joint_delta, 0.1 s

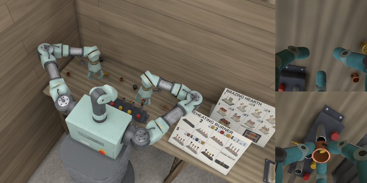R joints 97 32 -89 124 -119 111 57, 387 -107 1034, 0 0 -100, -100 1 0, 24, tips 0 -20 146, 17 10 146, -18 10 146. L joints 105 57 -110 114 -115 96 66, 445 299 990, 0 0 -100, 77 64 0, 44, tips 0 30 146, 26 -15 146, -26 -15 147. Torso joints 403. Base. Camera -393 -288 2232, 56 17 -81, 41 -90 10

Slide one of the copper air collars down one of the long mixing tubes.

R496500499500497497501485t500510496i487493494m512493494 L500500500501500500500499t500500500i500500500m500500500 B500500500
